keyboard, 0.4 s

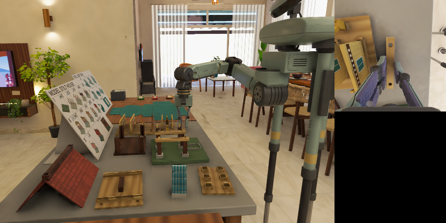R 75 350 1152, 0 100 0, 100 0 -8, 16. Base. Camera 384, 0 24 97, 100 2 0

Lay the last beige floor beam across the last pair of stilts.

> a16 r24 s38 e16 x8
